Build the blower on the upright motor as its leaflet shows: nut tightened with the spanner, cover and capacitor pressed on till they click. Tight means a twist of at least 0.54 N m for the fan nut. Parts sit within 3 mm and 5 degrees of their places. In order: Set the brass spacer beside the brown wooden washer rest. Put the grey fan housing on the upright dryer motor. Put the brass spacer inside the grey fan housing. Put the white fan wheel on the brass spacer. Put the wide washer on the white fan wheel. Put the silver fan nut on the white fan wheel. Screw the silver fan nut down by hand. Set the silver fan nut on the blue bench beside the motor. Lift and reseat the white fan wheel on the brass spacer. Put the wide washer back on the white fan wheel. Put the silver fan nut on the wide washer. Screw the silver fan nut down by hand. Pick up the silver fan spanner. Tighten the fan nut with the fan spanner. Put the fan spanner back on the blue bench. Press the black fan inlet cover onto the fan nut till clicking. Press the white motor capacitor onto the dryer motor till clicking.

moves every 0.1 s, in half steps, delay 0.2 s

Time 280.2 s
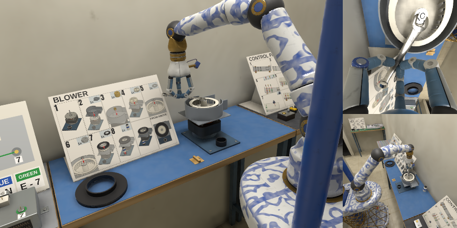C523 R506584496500600500503500400007t500480633i506505633m494504633e566507443

R494498501
R492494497
R490492496
R490488496
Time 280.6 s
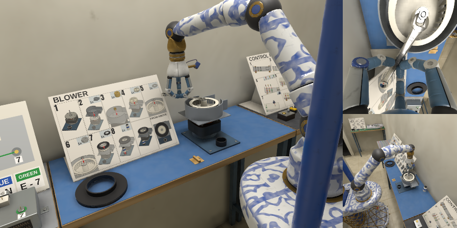C523 R505584496500600500500500400007t500480633i506505633m494504633e565508444

R493484496500498500500
R498482496500496500500
R499480497500496500500
hold
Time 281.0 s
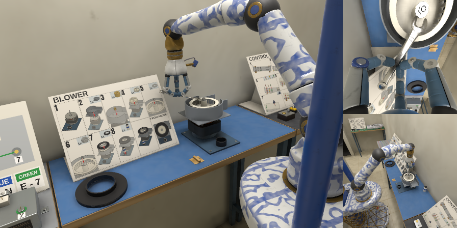C523 R503581495500600500501500400007t500480633i506504632m494504633e565508443

Rt500505497i495498497m505496496
R500498500
hold
R500500500
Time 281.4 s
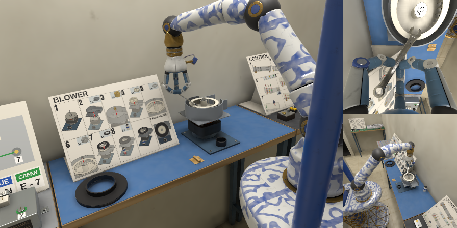C523 R503579495500600500502500400006t500481633i506503632m494504633e565508443

R498504499500500493500
R496508500500502486500
R494514498500502481500
R496518500500502477500
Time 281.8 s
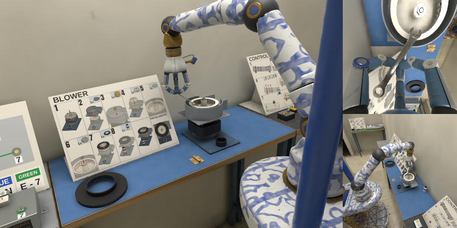C523 R502580495505600500501499400006t500481633i506503632m494504633e562510444

R494520498504504472500
R491522499505504470500
R493522496503502469500
R497522498503502469500
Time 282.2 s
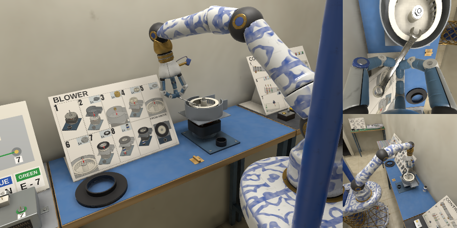C523 R502585495527596501499502400006t500481633i506503632m494504633e551518446

R498522496506502468500
R499520497507502469500
R500516496507502474500
R503512495505502477500
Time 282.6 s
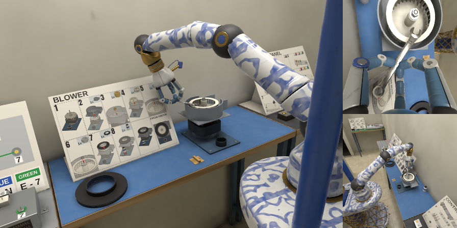C523 R502589495548588504498506400006t500481633i506503632m494504633e540528446

R508508491506502480500
R511506486503502483500
R513504482502500489500
R516502482
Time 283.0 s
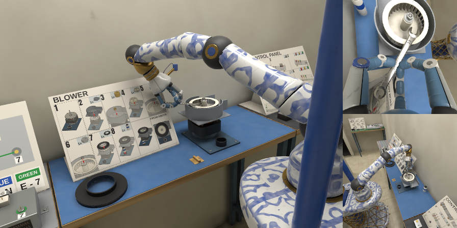C523 R504591492559580506498510401006t500481633i506503632m494504633e535533444

R521500482
R521498482
R518498486
R516498489501500503500
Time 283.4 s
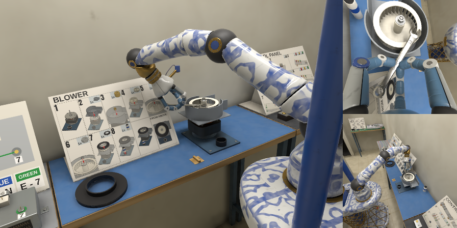C523 R508591489560580507498510401006t500481633i506503632m494504633e538527442

R513498491
R509498494501502503500
hold
R501498498499500502500
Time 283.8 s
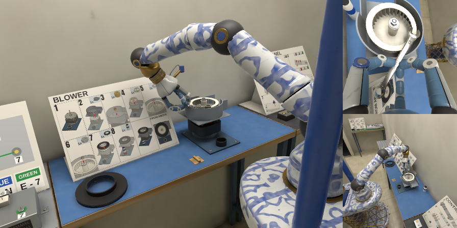C523 R510591487559581507497511401006t500481633i506503632m494504633e541522441

hold
hold
R504500498
R505500496
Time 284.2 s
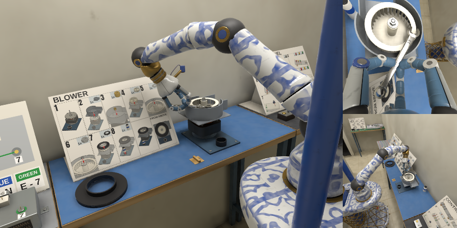C523 R510591487558581507498510401006t500481633i506503632m494504633e542521441

R505500496
R504500498t500503498i497499498m504497497
R502500497t500501499i499500499m501499499
Rt500499500i501500500m499500500
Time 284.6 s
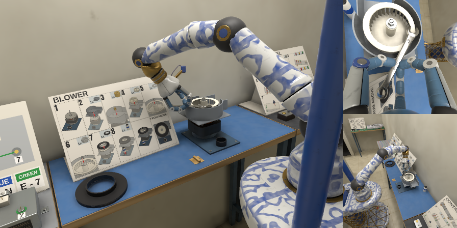C523 R511591486558581507498510401006t500481633i506502632m494504633e542520441

Rt500499500i501501500
Rt500498500i501501500m498501500
Rt500497500i502502500m498501500
Rt500495500i506504500m494504500
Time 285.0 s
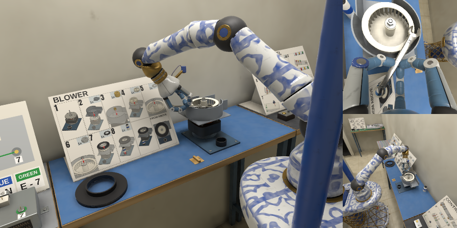C523 R511591486558581507498510401009t500480633i508503632m493505633e542520441

Rt500491500i513508501m486508500
Rt500491500i514509501m486508500
Rt500496500
R502498501501500503500t500501500
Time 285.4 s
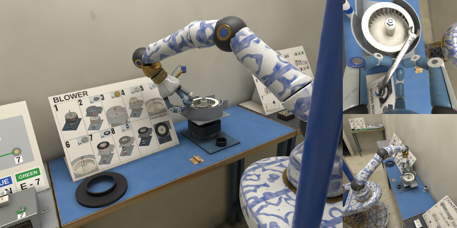C523 R511591486558581507498510401030t500471633i518510633m482511633e542520441

R504494500500500512500
R507488500498502522500m499500500
R510486499496504533500
R511488497494504539500
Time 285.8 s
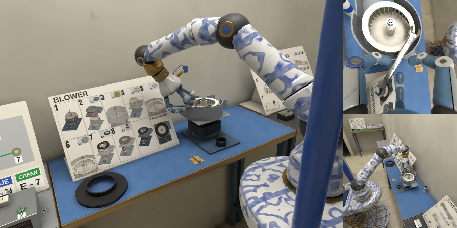C523 R512590486551586506496510401038t500472633i523513633m477514633e547516440

R513490499495504542500
R513494499496504545500
R513496499496504545500
R514498500495502542500
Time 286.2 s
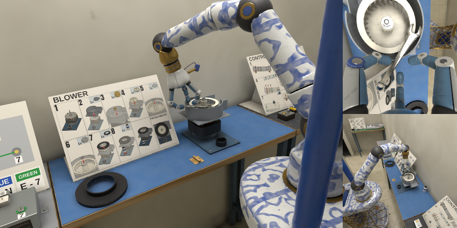C523 R513589485523597502492504400038t500472633i523513633m477514633e562505437

R512500500495502537500
R509500501495502530500
R506500499498502518500
hold
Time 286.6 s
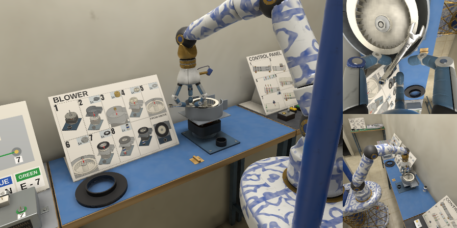C523 R515589485495600498489498401038t500472633i523513633m477513633e574499434

hold
hold
R498506503495502490500
R496512502493504481500
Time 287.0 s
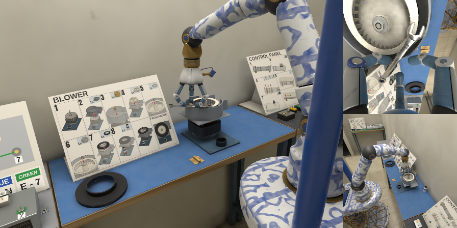C523 R515589485495600498489498401038t500472633i523513633m477513633e575498433

R494516501495504485500
R498512499
hold
hold
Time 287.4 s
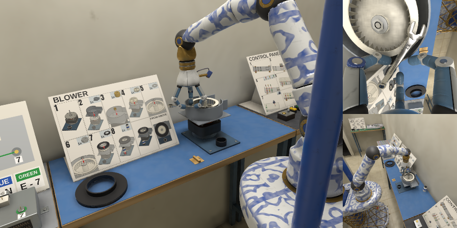C523 R515591485503600495486496401038t500472633i523513633m477513633e570502437

hold
R500500500499500497500
Rt500504500i497498500m503498500
R500498500499500497500t500506500i495497500m505497500
hold
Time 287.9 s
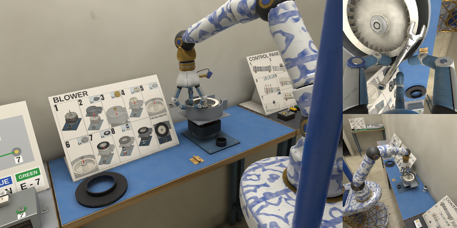C523 R515592485504600495486496401038t500472633i523513633m477513633e570502438

R500500500t500504500i495497500m505497500
Rt500503500i495497500m505497500
Rt500503500i495497500m505497500
Rt500499499i495497499m505497499
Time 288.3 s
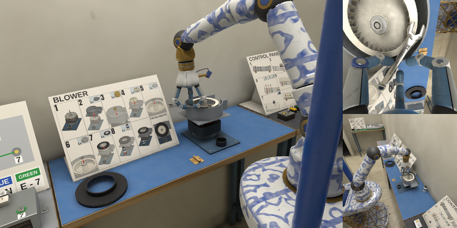C523 R515591485505600495486495401024t500479633i517510633m483510633e569502438

Ri495497499m505497499
Ri495497500m505497500
Ri496498500
Rt500499500i496498500m504497500
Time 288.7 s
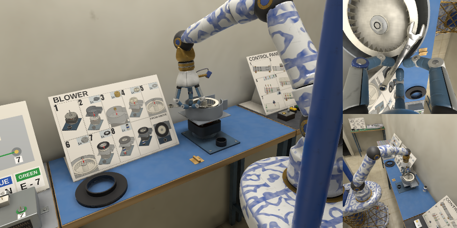C523 R515591485505600495486495401016t500478632i511506633m489507632e569502438

Ri495498500m505497500
Ri496498500
Ri496497500m504498500
Rt500505500i497498498m503498498
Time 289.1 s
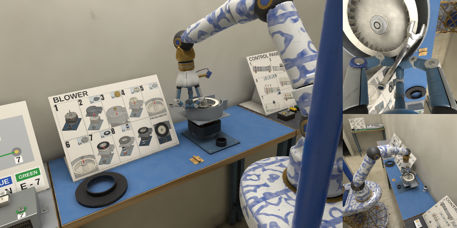C523 R515591485505600495486495401010t500477632i507504633m493504634e569502438

Rt500507498i495497495m505497495
Ri495498496
hold
Rm505497496
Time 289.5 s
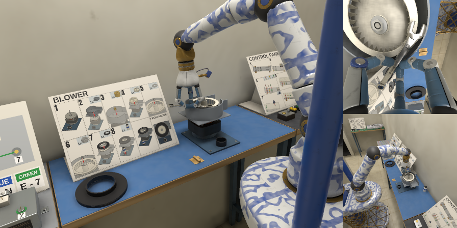C523 R515591485505600495486496401007t500479632i506504633m494504633e570502438

hold
hold
R499498497503500502500
R501494498506500506500
R501490498507500507500
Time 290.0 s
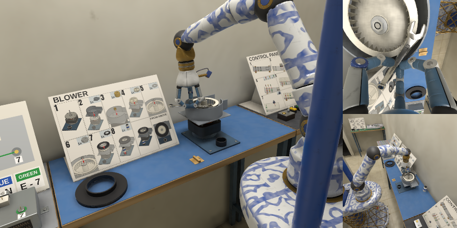C523 R515591485505600495486496401007t500480632i506504633m494504633e570502437

R500486500506500506500
R500490500504500505500
hold
R502498501500500500500
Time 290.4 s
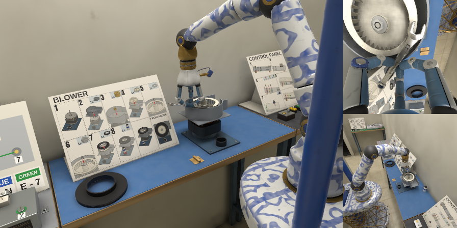C523 R515589485500600500487500401007t500480633i506504633m494504633e572499434

R500498500
R500496500
R500486500
R502474501500502500500
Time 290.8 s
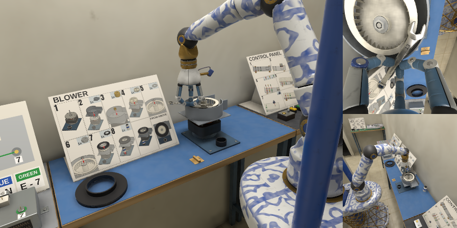C523 R515589485500600500487500401007t500480633i506504633m494504633e572499434

R506464509500516500500
R513458517500532500500
R519462531500546500500
R523470538498556499500
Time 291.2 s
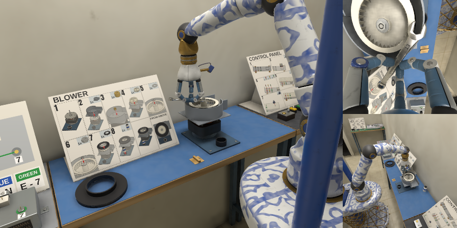C523 R516583487500600500478500402007t500480633i506504633m494504633e573498432

R527480543498562499500
R528484541500562500500
R525488539500562500500
R523492538500562500500
